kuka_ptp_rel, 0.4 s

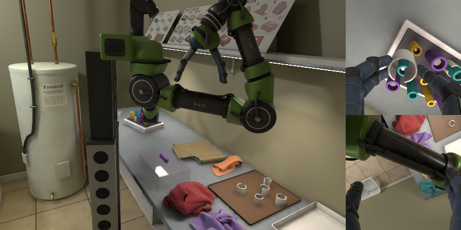R joints 29 79 128 20 115 -14, 233 -342 1480, 0 0 -100, 100 0 0, 126, tips 0 -75 146, 12 74 147, -12 74 147. L joints 77 26 97 -41 -107 -122, 138 745 1025, 0 -1 -100, -89 46 0, 37, tips 0 27 145, 12 -26 146, -12 -27 146. Torso joints 674. Base. Camera 37 -1031 1590, 15 94 -32, 99 -15 5

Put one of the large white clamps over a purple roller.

L: PTP_REL {A1 5.09, A2 12.73, A3 -23.09, A4 0.69, A5 5.73, A6 9.55}
L: GRIP(21.7)
